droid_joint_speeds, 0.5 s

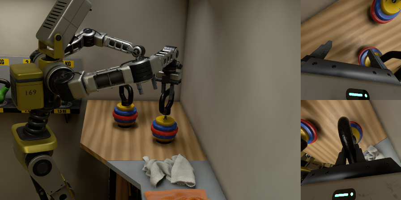R joints 112 35 -105 76 -72 92 1, 525 -209 228, 0 0 -100, 62 -78 0, 26. L joints 109 20 -114 74 -59 59 -22, 560 36 180, 15 -35 -93, -92 -40 0, 110. Torso joints 427. Base. Camera -365 -1614 813, 47 82 -34, 88 -48 6

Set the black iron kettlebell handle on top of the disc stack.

[0.01, 0.00, -0.01, 0.01, 0.01, -0.01, 0.00, 1.00, 0.00, 0.00, 0.00, 0.00, 0.00, 0.00, 0.00, 0.00, 0.000, 0.000, 0.000, 0.000]
